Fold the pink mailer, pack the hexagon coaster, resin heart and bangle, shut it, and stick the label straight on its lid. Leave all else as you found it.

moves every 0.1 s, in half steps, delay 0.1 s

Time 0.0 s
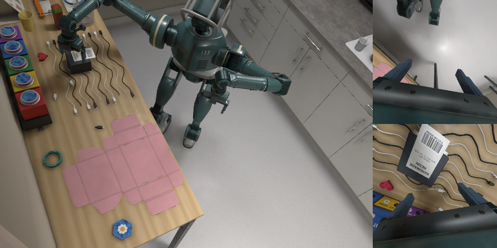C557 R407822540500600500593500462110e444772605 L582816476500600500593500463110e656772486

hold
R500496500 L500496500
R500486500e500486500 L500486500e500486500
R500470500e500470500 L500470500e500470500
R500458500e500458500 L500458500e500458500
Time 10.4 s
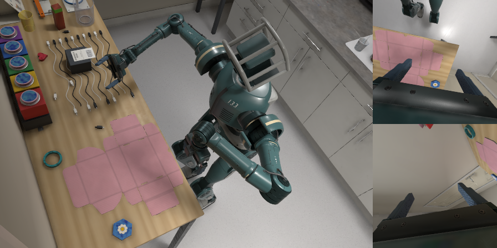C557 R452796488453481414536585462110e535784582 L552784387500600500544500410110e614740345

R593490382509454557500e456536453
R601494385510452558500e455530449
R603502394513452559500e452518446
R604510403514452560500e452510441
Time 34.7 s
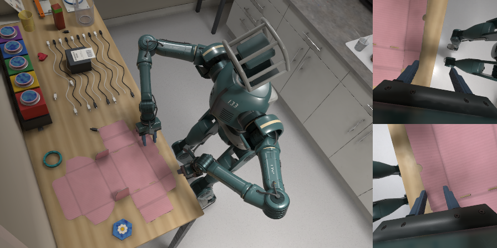C557 R511846436512594468410497457037e500774526 L555832400484594531589500545076e621759338

hold
hold
hold
hold
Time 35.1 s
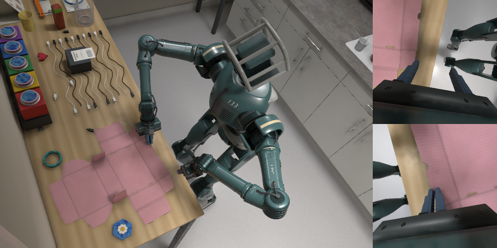C557 R510846436512594468410497457001e500774525 L555832400484594531589500545076e621759338

hold
R499462498500492500500
R495424497501486502500
R476410486504488502500
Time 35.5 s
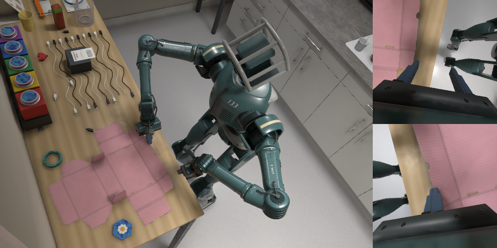C557 R510843436513594468411497455000e500772526 L555832400484594531589500545076e621759338

R460422478505492503500e501456476
R469454483504496502500e501472479
R489484493
hold
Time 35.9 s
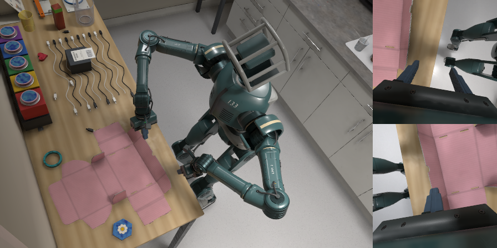C557 R504827432513595471414496449000e500764522 L555832400484594531589500545076e621759338

hold
R465508482504500502540 L500500500500500500460
R430518466510498503540 L500500500500500500460
R415526457515498503540 L499500498500500500460
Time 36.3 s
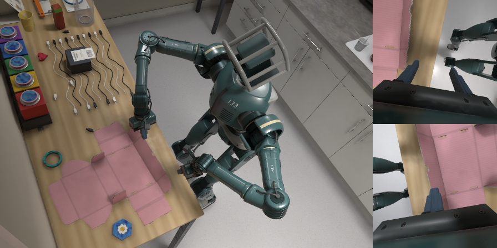C557 R501828431513595473414497449002e500765520 L556832400484594531589500545073e621758338

R420534456514498505540 L499500498500500500460
R442552464511498504540 L500500500500500500460
R466570476505500503540 L500500500500500500460
R484576482504500505532 L498500501500500500463
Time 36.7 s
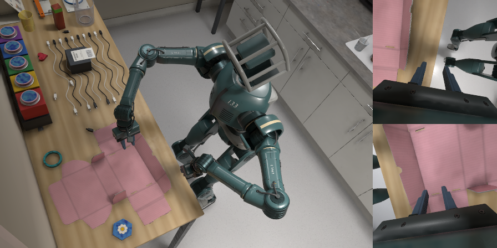C557 R485835423511598482415500447038e500770504 L555832400484594531589500545037e621758338

R491570489
R497552492501500502500
R498538497
R499530498
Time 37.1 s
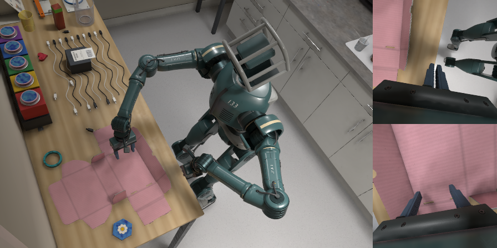C557 R483850420510598485415500447070e502778497 L555832400484594531589500545001e620758338

R503526500
R516516510501504502500
R533512525502506499500
R543512535503506498500e490484536
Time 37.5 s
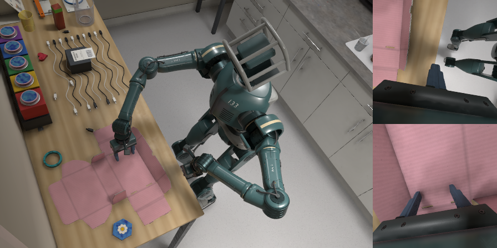C557 R483853420508598484414498448071e502779498 L555832400484594531589501545000e620758338

R544512537503506498500e492488535 L498500504
R546512535503506498500e493492533 L489500524491498502500
R544512537502508496500 L473502549482498504500
R540512535502506496500 L460500572477496506500
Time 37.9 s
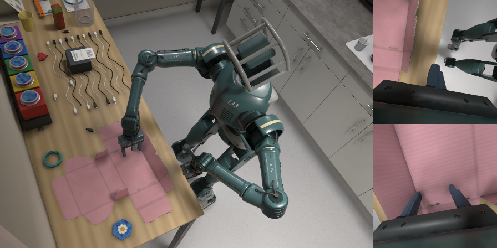C557 R492853426507598484412498452069e500776505 L554832402484594528589502545000e617757339

R533508530503506498500 L453500585472496507500
R509484511 L449500591471496508500e342452591
R475462491 L449502591471494508500e351460612
R440464469 L455520589470494513500e364480627
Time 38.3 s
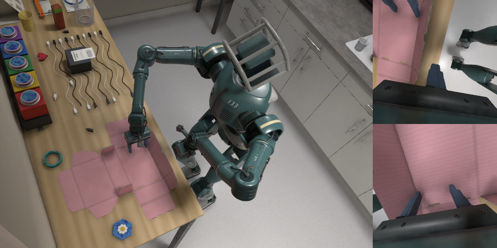C557 R497853431507599484410499456070e499774510 L545832419478597509588515545000e587747353

R423490456 L461542584471496518500e378506636
R438518467 L469558567475498520500
R465532482 L478562550479498522500
R487536493 L488554537484500518500
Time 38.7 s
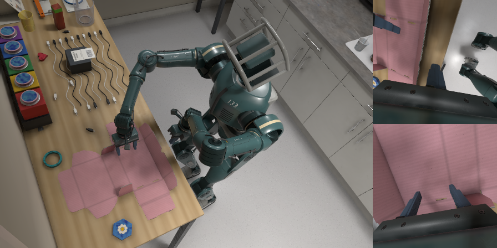C557 R483850424508599485410500456070e501775502 L537840437467594488583535543000e561747381

R498530497 L493538526488500514500
R502520499 L494522512493500508500
hold
R501520502 L498502497
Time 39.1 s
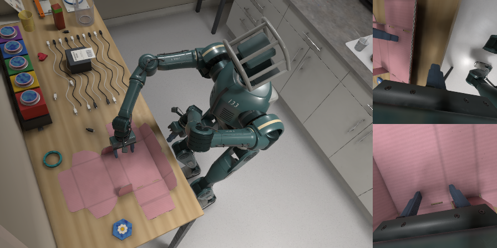C557 R481853423506599484410498456069e501778500 L535849444457588479579548539000e554755395

hold
hold
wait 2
L495502497
hold
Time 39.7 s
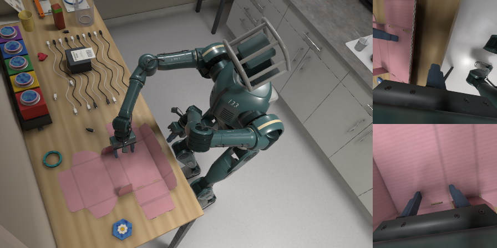C557 R481853423506599484410498456069e501778500 L535849443457588479579548539000e554755395

hold
hold
R512520509
R524520517
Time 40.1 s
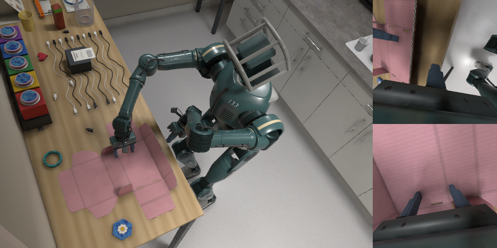C557 R481853423506599484410498456069e501778500 L535849443457588479579548539000e554755394

R535520526502500496500
R537520527
R527520522 L500500500
R514516512
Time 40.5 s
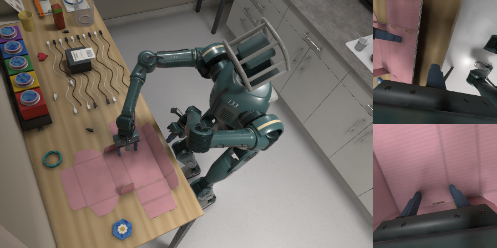C557 R486853426506598483410498457070e500777504 L535849443457588479579547539000e554755394

R505496503
R496476498
R480474485
R474492477
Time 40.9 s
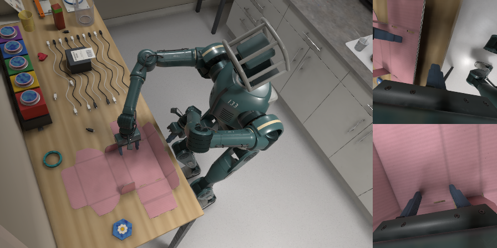C557 R486851427507598484410500456070e500776505 L535849443457588479579547539000e554755394

R481514482
R491524492
R497526500
R500524500
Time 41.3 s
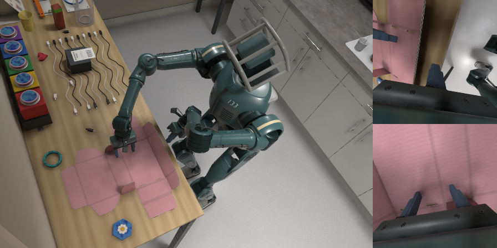C557 R482853423508598485410500456070e501778500 L535849443457588479579547539000e554755394

R500520500500498500500
hold
hold
hold
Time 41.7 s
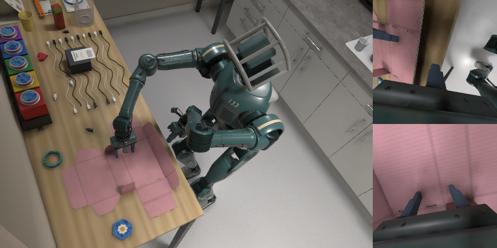C557 R482853423506598484410499456069e501778500 L535849443457588479579548539000e554755394

L471494479504502492500
L448484462507502487500
L445476462509500483500
L456476473509500483500e521480466
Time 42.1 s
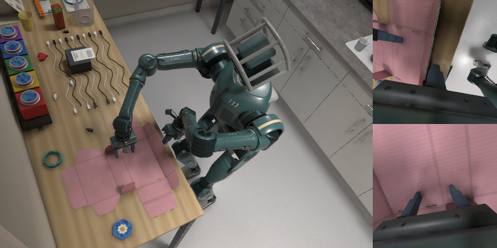C557 R482853423506598484410498456069e501778500 L528847438463591482582541540000e556753389

R501520502 L458478479
L457484478
L458492479498500507500
L458500479494500515500
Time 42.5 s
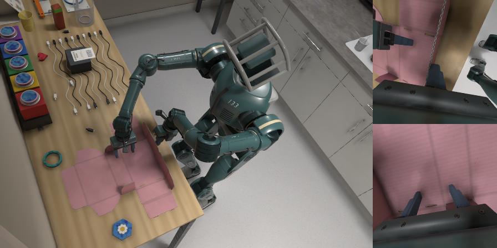C557 R482853423506598484410499456069e501779500 L519842434468594485584535541000e559750383

L461508480487500523500
L461512480483500531500
L465520482483500534500
L466524483483500534500
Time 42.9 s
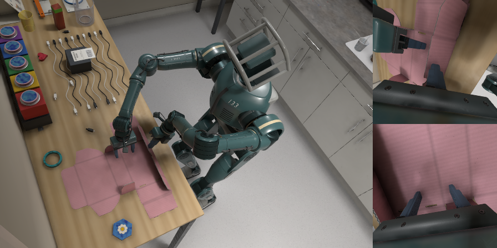C557 R482853423506598484410498456069e501779500 L512844430451584477576554537000e558751386

L465520482485500527500
L464512483491500517500
L472506487495500509500
hold
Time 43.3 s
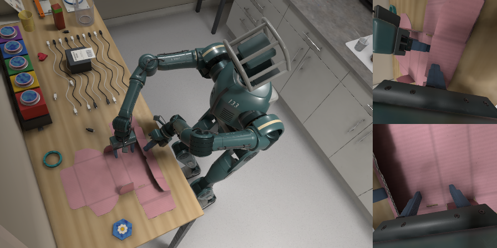C557 R481853423506598483410498456069e501779500 L507847428438573471566569531000e555755390

L485504491500498503500
hold
hold
hold
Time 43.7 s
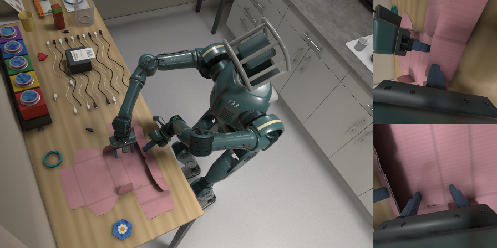C557 R481853423506598483410498456070e501779500 L506847428437572470565569531000e555756391

hold
hold
hold
L487506493
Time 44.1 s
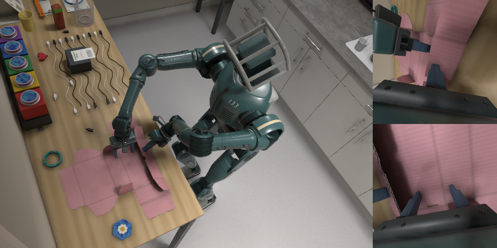C557 R481853423506598483410498456070e501779500 L506847428437572470565569531000e555756391

L487512493498502501500e498502504
L487514493
L488516494
hold
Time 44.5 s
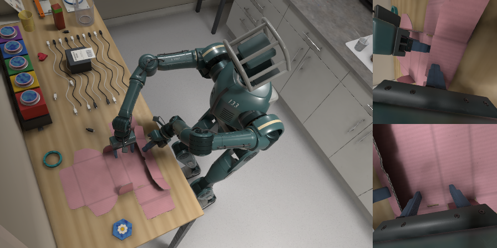C557 R481853423506598483410498456070e501779500 L506848427437572470565570530000e555756391

hold
hold
L491514495
L491514495502500499500
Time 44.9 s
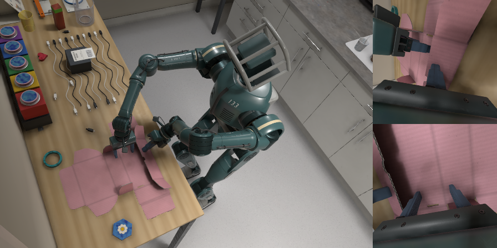C557 R481853423506598483410498456070e501779500 L506848427437571470564570530000e554756391

hold
hold
hold
hold
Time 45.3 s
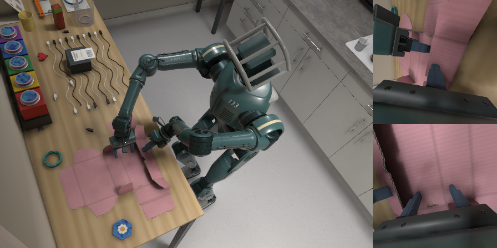C557 R481853423506598483410498456070e501779500 L505848427436571470565570530000e554756391

hold
hold
hold
hold
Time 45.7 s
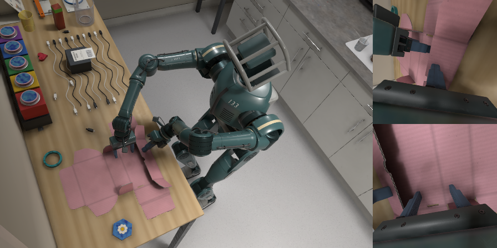C557 R481853423506598483410498456070e501779500 L505849427436571470565570530000e554756391

R507520502502500496476 L509490505505500491540
L529470511509500483540
L548460506514500476540
L558454493520502474540
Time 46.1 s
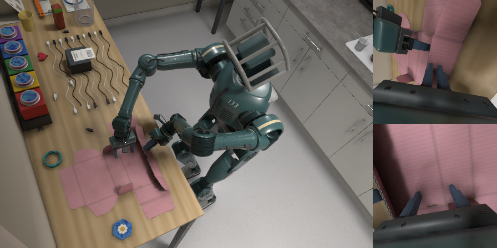C557 R481853423506598483410498456070e501779500 L509844429442577473570563533015e556753389

L569454468528502468540
R508514504 L579458448534504466540e595456388
R508486504 L586466438537506469538e614470383
R508448504 L587474436538506470500
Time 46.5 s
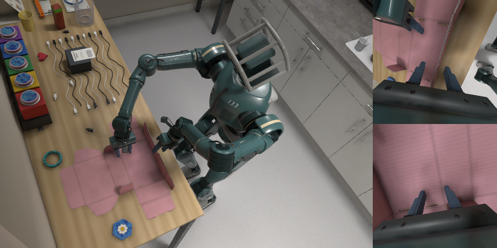C557 R482853423506598484410499456046e501778500 L524835420461592491582539542051e570743371

R505404503 L590484437536506474500
R517390509497500500500e495436529 L589492438535508480500e642544402
R553416522490502497500e492446557 L581500441532508485500e638564420
R587454536486502495500e492468580 L572504449529506488500e626568444
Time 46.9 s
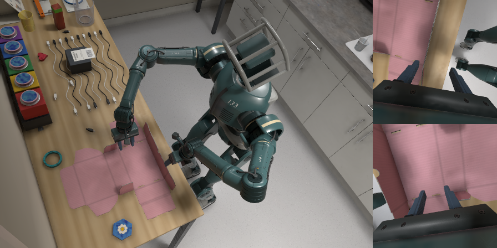C557 R485834424507598482410498456046e500769504 L542832405477596517589513545076e598746347

R599482545485502494500e496486582 L556504461520504490500e600558465
R596492542485504494500e500494574 L539502472515504493500e568544483
R579498532486504495500e502496557 L520502484
R557500524489502496500 L505502493503500498500
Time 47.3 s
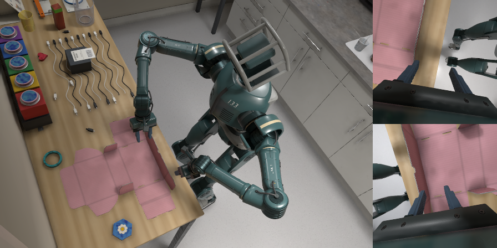C557 R506830432510595471409497459046e500764521 L553832397484594531590501543076e620758338

R530502512495500497500
hold
hold
R500500500
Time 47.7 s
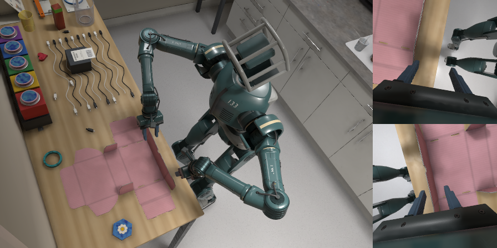C557 R511830434511594467409496459046e500764526 L553832397485594531590500543076e621759338

hold
L500500500
L503500500
hold
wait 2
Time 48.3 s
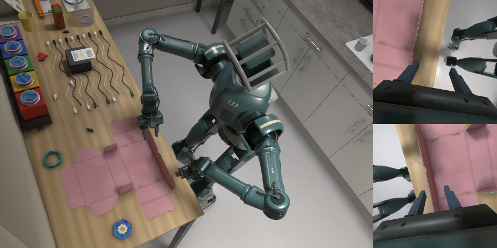C557 R511830434511594467409497459046e500764526 L554832397485594531590500543076e621759338

R511522504
R518546506500502500500
R510558503
R498558497
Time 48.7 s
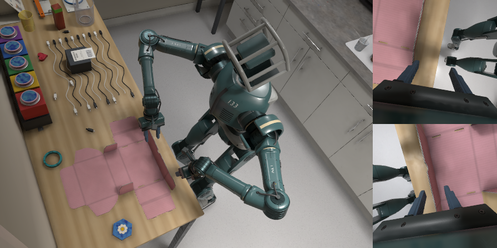C557 R513836435511594467409497460046e500766526 L554832397485594531590500543076e621759338

R489552496 L500500500
R488540494
R492522496
hold
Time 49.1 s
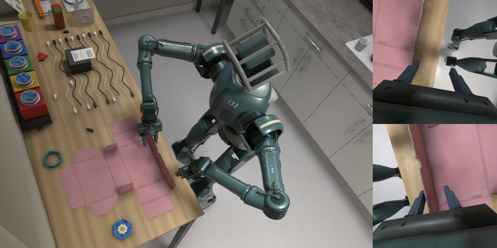C557 R511846434511594467409497460046e499772524 L554832397485594531590500543076e621759338

hold
hold
R496500498500500500460
R493500498500500500460
R496500498500500500460
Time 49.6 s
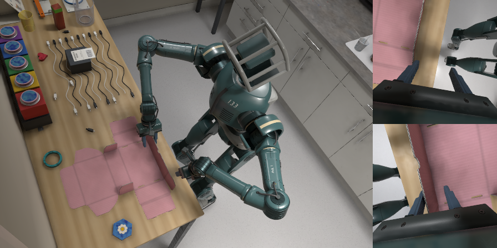C557 R511846434511594467409497460040e499773524 L554832397485594531590500543076e621759338

R499500498
hold
hold
hold
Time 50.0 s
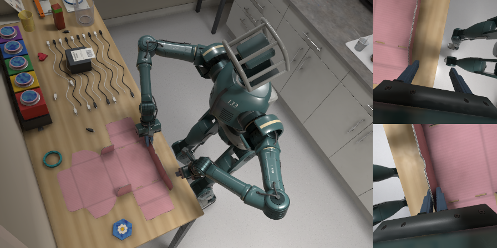C557 R510846434511594467409496460005e499773523 L554832397485594531590500543076e621759338

hold
L493532498
L488564494
L480576490
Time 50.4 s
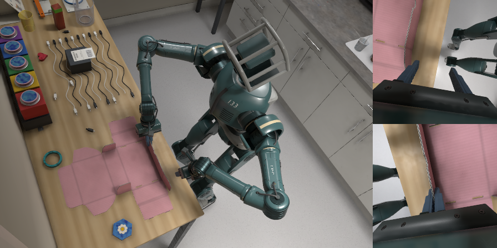C557 R510846434511594467409496460003e499773523 L553835397485594531590500543076e620760338

L472568484e469534499
L460542475498498501500e468526502
L448516470
L438502480
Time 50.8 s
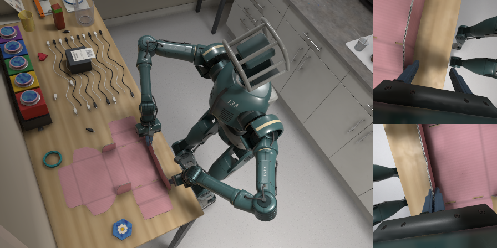C557 R510846434511594467409496460003e499772523 L547848393485594531590500543076e613766338

L434500496500500500500
L436500515
L443500532
L458498543
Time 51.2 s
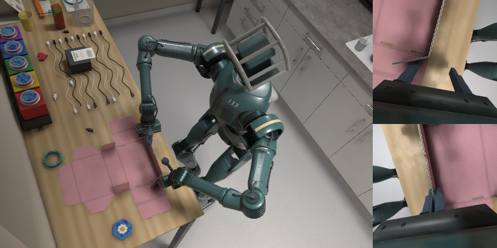C557 R510846434510594467408496461003e499772523 L534849392485594531590500543075e602767341

L474498548
L488500530
L496500511
hold
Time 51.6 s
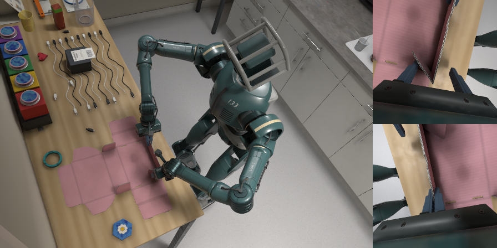C557 R510846434510594467408496460003e499772523 L527849401485594531590500544076e593767345

hold
L495500507501500502460
L491500512500500503460e488492507
L488500517498498504460
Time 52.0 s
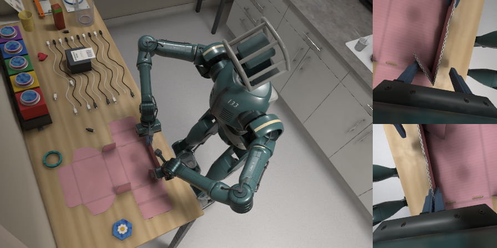C557 R510846434511594467408496460003e499772523 L527849401484594531590501544071e593767345

L488500517497498502460
L490500513498500501460
L493500508500500503460
L497500505501500502465
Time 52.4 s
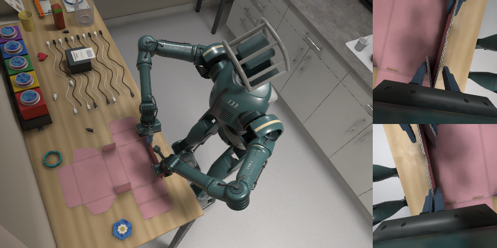C557 R510846434511594467409496460003e499773523 L525849405482594529590503544035e589766347

L500500503500500500500
hold
hold
R500500500500500500540
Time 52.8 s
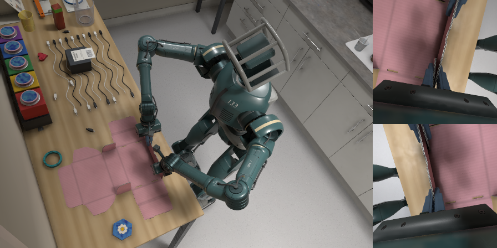C557 R510846434511594467409496460003e499773523 L524849406481594529589504544009e589766347

R500500500499500498540 L499500498
R500500500499500498540
R500500500500500500540
R500500500500500500540
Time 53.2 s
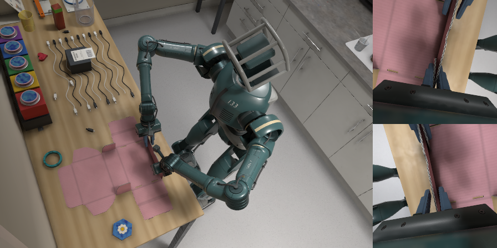C557 R510846434511594467409497460026e499773524 L524849405481594529590504544009e589766347

R500500500500500500540
R500500500500500500532
hold
hold
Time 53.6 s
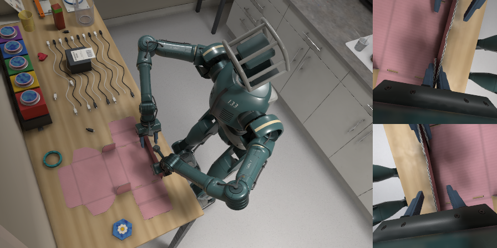C557 R510846434511594467409497460062e499773524 L524849405481594529590504544009e589766347

hold
R500496500
R496466498500498500500
R491436502e502466509
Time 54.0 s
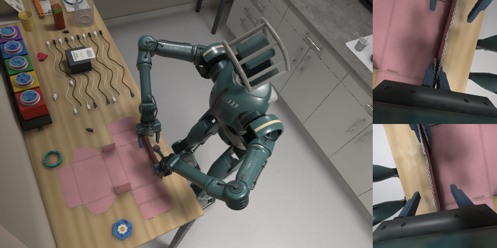C557 R510846434511594467409496460076e499773524 L524849405481594529590504544009e589766347

R500432533502498499500e506460536
R514446570502496499500
R528470600502496496500
R534496608
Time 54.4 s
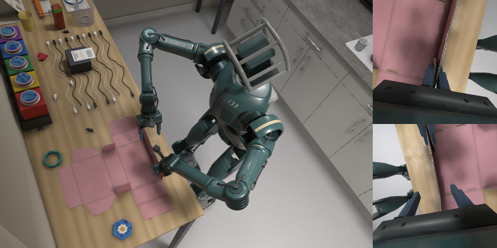C557 R511833441512594468409497458076e501766532 L524849405481594529590504544009e589766347

R525528587502500496500
R513554556
R497568522
R480568500
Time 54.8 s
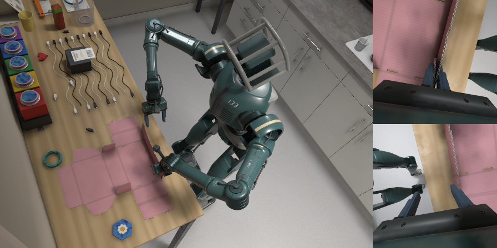C557 R516838459514594468410499457076e506769549 L524849405481594529589504545009e589766347

R459544484e490512475
R446518476
R449518464
R453518450
